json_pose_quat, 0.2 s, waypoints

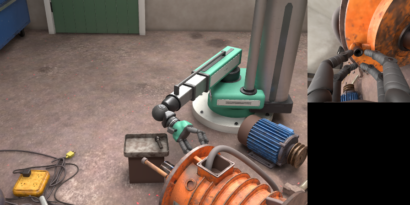R 234 746 284, -71 66 -24, 49 21 -85, 24, tips 19 -19 145, 18 21 146, -18 11 144, -18 -10 143. Camera 349 1907 1184, 6 -86 -51, -100 -6 -1
{"arm": {"position": [0.234, 0.746, 0.284], "rotation": [0.609, -0.620, -0.486, 0.094], "gripper": 0.024, "thumb": [0.019, -0.019, 0.145], "index": [0.018, 0.021, 0.146], "middle": [-0.018, 0.011, 0.144], "ring": [-0.018, -0.010, 0.143]}}

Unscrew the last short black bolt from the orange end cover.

{"arm": {"position": [0.232, 0.747, 0.292], "rotation": [0.581, -0.708, -0.317, 0.247], "gripper": 0.034, "index": [0.018, 0.032, 0.147], "ring": [-0.018, -0.011, 0.143]}}
